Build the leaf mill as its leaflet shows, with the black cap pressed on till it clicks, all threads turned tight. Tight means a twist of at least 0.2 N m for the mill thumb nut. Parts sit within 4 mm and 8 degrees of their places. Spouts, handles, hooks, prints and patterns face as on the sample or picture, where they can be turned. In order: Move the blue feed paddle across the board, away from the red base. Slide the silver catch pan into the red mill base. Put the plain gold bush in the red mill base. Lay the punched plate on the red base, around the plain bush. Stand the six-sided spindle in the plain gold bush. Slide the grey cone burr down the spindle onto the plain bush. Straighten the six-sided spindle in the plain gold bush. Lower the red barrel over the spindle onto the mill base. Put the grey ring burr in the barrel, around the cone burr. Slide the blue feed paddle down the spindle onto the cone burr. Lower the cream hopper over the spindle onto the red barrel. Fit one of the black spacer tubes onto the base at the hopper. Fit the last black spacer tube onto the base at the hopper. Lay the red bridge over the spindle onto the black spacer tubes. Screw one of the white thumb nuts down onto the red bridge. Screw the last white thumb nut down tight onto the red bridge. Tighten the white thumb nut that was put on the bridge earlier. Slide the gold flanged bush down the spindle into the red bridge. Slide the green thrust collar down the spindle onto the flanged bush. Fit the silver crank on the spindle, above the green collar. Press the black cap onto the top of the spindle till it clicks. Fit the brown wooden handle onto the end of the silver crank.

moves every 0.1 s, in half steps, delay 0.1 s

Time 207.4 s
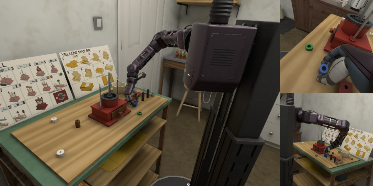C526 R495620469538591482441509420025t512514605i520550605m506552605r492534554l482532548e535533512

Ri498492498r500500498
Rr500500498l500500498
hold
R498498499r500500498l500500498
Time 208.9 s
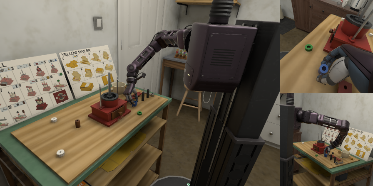C526 R495620469538591482441509420025t512514605i520550605m505552605r491534548l482535543e535533512

hold
Rt500504500r500501500
hold
Rm500494498
Rt501508499i500496498m500497499
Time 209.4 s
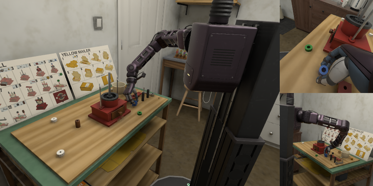C526 R495619469538591482441509420025t511510605i519547605m505549604r492536547l482535543e535533512

Ri500498499
Rt501508499
hold
hold
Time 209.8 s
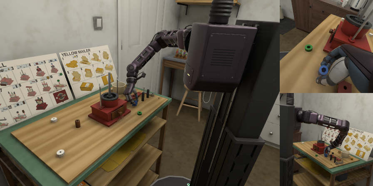C526 R495619469538591482441509420025t511510605i520547604m505549604r492536547l482535543e535533512

hold
R501474498
R501446498
R501416498
R500396497
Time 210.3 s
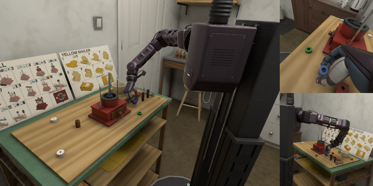C526 R495615469538591482441509420025t511510605i520547604m505549604r492536547l482535543e537531513

R497382495502504501500
R491380489504506501500
R479382482507508498500
R467390471507508498500
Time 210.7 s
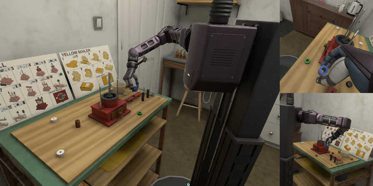C526 R494593468536592483439509421025t511510605i520547604m505549604r492536547l482535543e547525516

R453396462507508498500
R443404456505508497500
R434412451505508497500e432460481
R428420443507508498500
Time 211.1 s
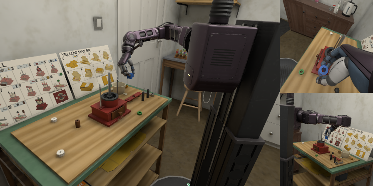C526 R485572462537592485435514425025t512510605i520547604m505549604r492536547l482535543e542521515

R422426441507510498500
R420436436506510500500
R419448438506508500500
R425460440506508500500
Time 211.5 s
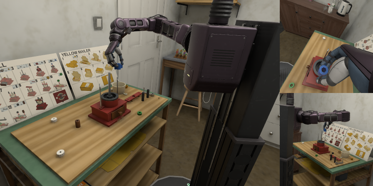C526 R470557451537592487431518430025t511510605i520547604m505549604r492536547l482535543e525512508

R440478451
R461494466503504500500
R480502483
hold
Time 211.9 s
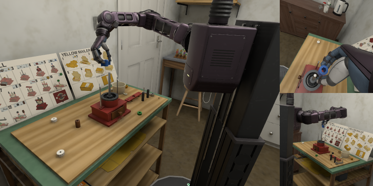C526 R457552441538592489429521433025t511510605i520547604m505549604r492536547l482535543e512507499

hold
hold
hold
hold
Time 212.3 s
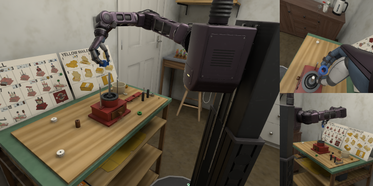C526 R456552441538592489428521434025t511510605i520547604m505549604r492536547l482535543e511507498

R504498498
hold
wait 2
R515512497503500500500e506498505
R527526499503498500500e514502512
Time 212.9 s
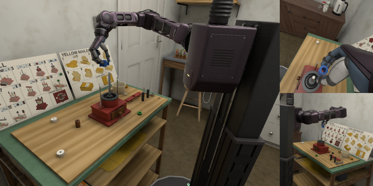C526 R457552441538592489428521434025t511510605i520547604m505549604r492536547l482535543e511507499

R531530501503498500500
R524528500503498500500
R514524499
R505520497
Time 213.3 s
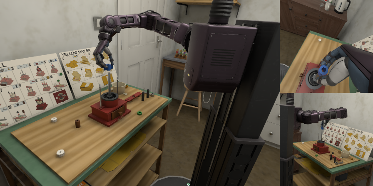C526 R461557441538592491429523433025t511510605i520547604m505549604r492536547l482535543e514508501

R500516497
R501514498
R501508498
hold
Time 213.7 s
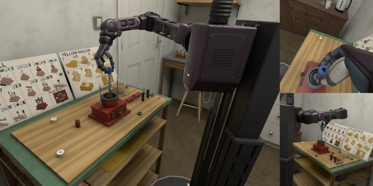C526 R462561441538592491429523433025t511510605i520547604m505549604r492536547l482535543e514510501

hold
R501516496500492500500
R501536496500486500500
R501552496502480501500
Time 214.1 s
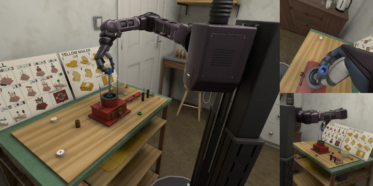C526 R462562441538592492430523432025t511510605i520547604m505549604r492536547l482535543e513510501

R501556496502480501500
R501560496500484500500e487520491
R500562497500492500500e488520492
R500560497
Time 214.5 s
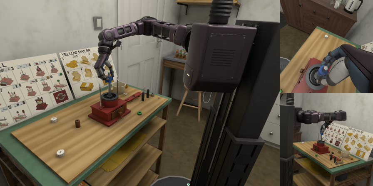C526 R462574441539592497439523424025t511510605i520547604m505549604r492536547l482535543e510515499

R501560498
R501556498
R501550498
R501536498
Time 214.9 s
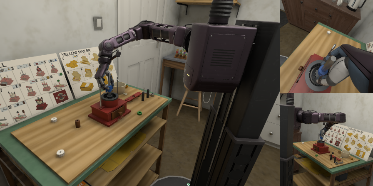C526 R462586441539592497440523423025t512511605i520547604m505549604r492536547l482535543e508520498

R501522498
R501510498
hold
hold
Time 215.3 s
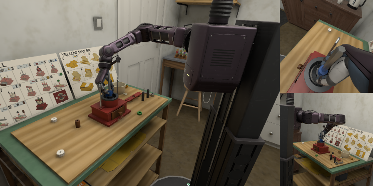C526 R462591441539592497440523423025t512511605i520547604m505549604r492536547l482535543e508523497

R501498498
hold
Rt500504500i500499500m500499500
Rt501500500i500499500m500499500
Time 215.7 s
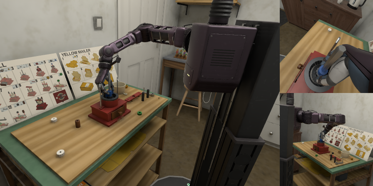C526 R462591441539592497440523423025t512511605i520547604m505549604r492536547l482535543e508523497

Rt500498500i500502500m500502500
Rt500496500i500504500m500504500
hold
hold
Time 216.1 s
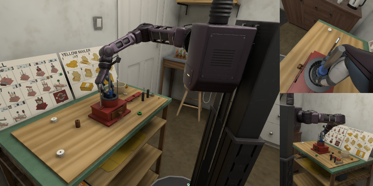C526 R462591441539592497440523423028t512509605i520549605m505551604r492536547l482535543e508523497

Rm500501500
Rt500501500
R501490498t500504500
R501474498t500505500
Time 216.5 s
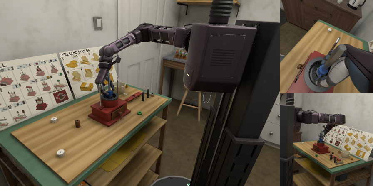C526 R462591441539592498440523423032t512507605i520551605m505553604r492536547l482535543e508523497

R503448497
R503424497t500505500i500508500m500506500r500500501l500498502e510462506
R503408497t500506500m500507501r500498505l500499502e510458506
R503398497i500507501r500499504l500498505e513454506
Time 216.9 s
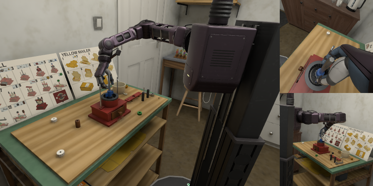C526 R462580441538592497440523423030t512513605i520555605m505556604r492536548l482534544e509519498

R501408498t500504500l500499503
R501432498m500501500r500500502
R501458498l501500501
Rr500500502l501500501
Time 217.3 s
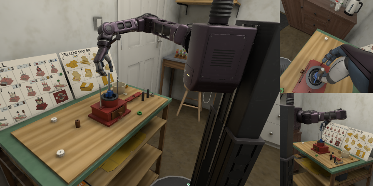C526 R462564441538592497440523423030t512517605i520560606m505560605r492534552l481533547e511512499

Rr500500502l501500501
Rl500500501
Rl500500502
R501496496r500500501
R501480496
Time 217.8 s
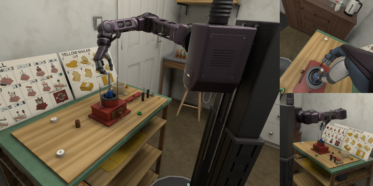C526 R462563441539592497440523423030t512518605i520560606m505560605r492534554l482533549e511511499

R501466498r500499501
R501462498
R503466497
R503478497
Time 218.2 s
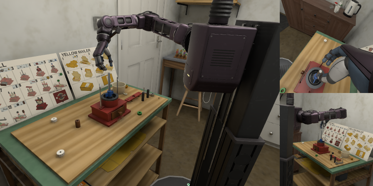C526 R462557441539592497440523423030t512518605i520560606m505560605r492534556l482533550e511509499

hold
hold
hold
B498497500
B493489501
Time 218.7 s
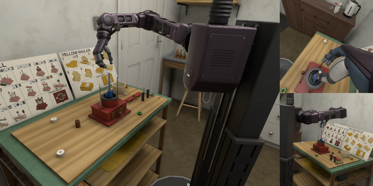C526 R462555441539592497440523423030t512518605i520560606m505560605r492533556l482533550e512508499

B486478502
B479466503
B472457503
B469451504
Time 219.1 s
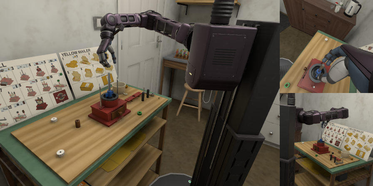C526 R467555448539592498441524423030t512518605i520560606m505560605r492533556l482533550e517508507

B467448504
B467448504
B469452504
B474458504
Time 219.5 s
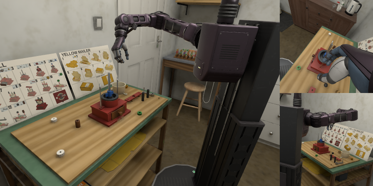C526 R481555469539592498441523422030t512518605i520560606m505560605r492533556l482533550e530508528

B480467503
B486478502
B493490500
hold
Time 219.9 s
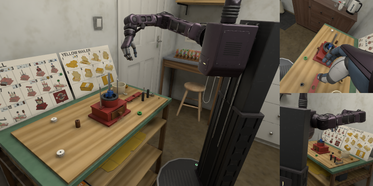C526 R491555483539592498442523422030t512518605i520560606m505560605r492533556l482533550e538508541

hold
hold
hold
hold
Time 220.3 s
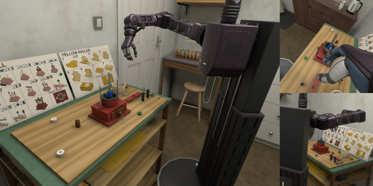C526 R490555482539592499442523422030t512518605i520560606m505560605r492533556l482533550e539508542

hold
hold
hold
hold
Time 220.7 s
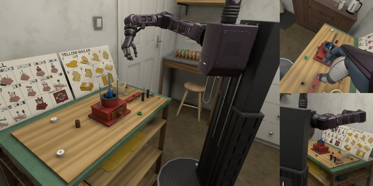C526 R491555483539592498442523422030t512518605i520560606m505560605r492533556l482533550e539508542

hold
Ri500501500
Rt500495501i500507501m500504501r500500502
Rt500486501i499517501m500512502r500499515l501498509
Rt500477499i498521500m499522501r498516539l500504528
Rt501477498i498519498m499522500r497542544l496529539
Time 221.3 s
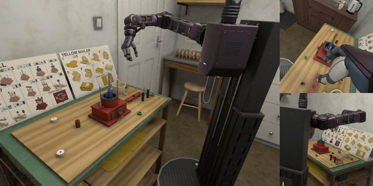C526 R491555483539592498442523422049t512509606i520572607m505568607r492532565l483531556e539508542

Ri498513497m499518498r497554529l492552527
Ri499507498m499509498r500542508
Rr501517499l498526496
Rr501508498l501510496
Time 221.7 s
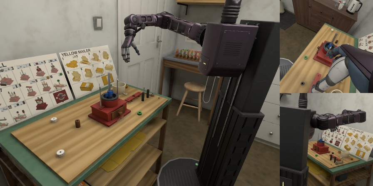C526 R491555483539592498442523422081t513490603i518589604m504589605r489585603l475580590e539508542

Rt500501500i500499500m500499500r500502499l501503499
R498504509498498506500t500516501i500488501m500488500r500490499l501493503
R492514528494498510500i500486501m500487500
R485532551489496519500t499514500i500487500m500488500r500488500l500492503
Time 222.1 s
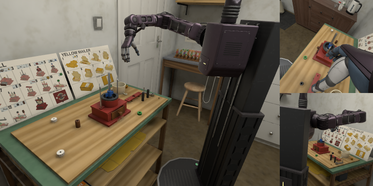C526 R490556484537593498442521421071t513498604i517581605m503582605r490582602l477581589e540508543

R479550567484494528500t499505500i500489500m500488500r500489500l500491502
R476566577481494534500t500506500i500495500m500495500r500494500l500493501
R475574578480494536500i500496500m500495500r500495500
R475578578480496536500t500506500m500499500r500497500
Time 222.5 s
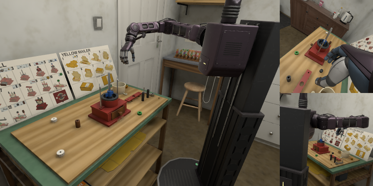C526 R485567498519597488443501418049t513509604i517570605m503571605r490571602l477570592e547517549

R475580578479496537500t501515499i500493500m500497500
R475582578477498536500t500505500i500497500
R474584576477498536500t500496500i500501500
R474586573478500534500i500503500
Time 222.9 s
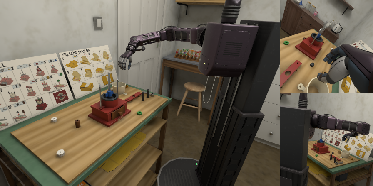C526 R480580511499597474447478418035t513519604i517565605m503568605r490568602l477570592e554528553

R478584565480500533500e493580478
R485574548485502527500t500498500e491578474
R493560526491502516500e491566474
R498536509496500507500
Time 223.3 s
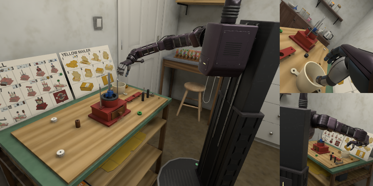C526 R474598525477589460454454424044t513511604i517568605m503568605r490568602l477570592e553543549

R501516498
hold
hold
R501498498
R501502498t500505500i500495500m500495500r500495500l500496500
